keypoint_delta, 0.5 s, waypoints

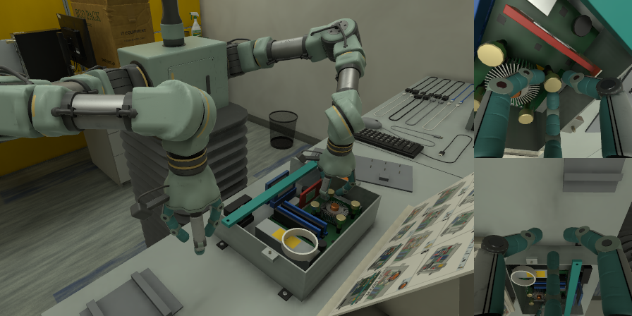R -80 400 400, 0 100 0, -26 0 97, 32, tips 0 -24 147, 21 12 147, -21 12 147. L 250 522 690, 5 99 16, -34 -14 93, 26, tips 0 22 147, 20 -10 147, -17 -10 146. Base. Camera 587, -1 51 86, 100 2 0

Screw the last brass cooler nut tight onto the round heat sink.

R500500500499500504501500496t500500500i500500500m500500500 L499492500468507473533495527t500500500i499499500m498499500 B500500500
